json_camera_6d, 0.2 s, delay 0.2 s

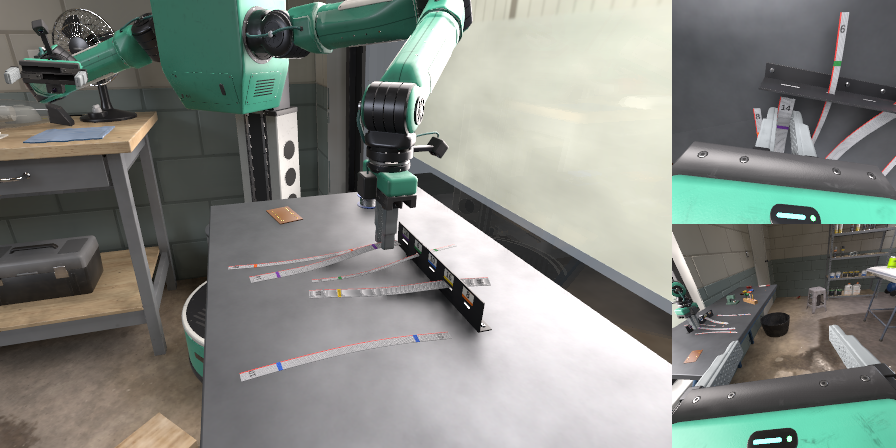R -612 -304 844, 39 46 -80, -92 8 -39, 110. L 80 23 662, 0 91 41, 27 40 -88, 17. Camera 1173, -1 -91 -41
{"right": {"position": [-0.612, -0.304, 0.844], "rotation": [0.115, -0.882, -0.457, -0.915, 0.084, -0.394], "gripper": 0.110}, "left": {"position": [0.080, 0.023, 0.662], "rotation": [0.964, -0.108, 0.243, 0.266, 0.396, -0.879], "gripper": 0.017}}

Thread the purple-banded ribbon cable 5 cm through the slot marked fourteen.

{"right": {"position": [-0.612, -0.304, 0.844], "rotation": [0.115, -0.883, -0.456, -0.915, 0.084, -0.394], "gripper": 0.110}, "left": {"position": [0.085, 0.023, 0.664], "rotation": [0.962, -0.112, 0.250, 0.274, 0.396, -0.876], "gripper": 0.013}}
